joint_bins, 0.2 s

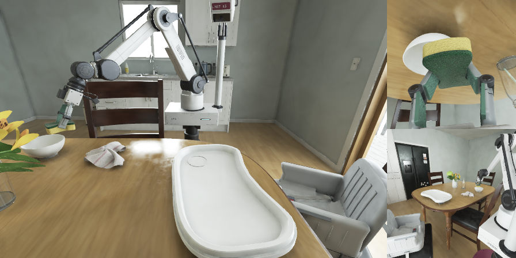R joints 43 36 127 0 60 0, 631 -553 900, 38 -34 -86, 67 74 0, 42. Torso joints 227. Camera 1332 12 1163, -93 0 -37, 0 100 2

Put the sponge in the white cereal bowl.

134 138 125 127 126 129 79 128
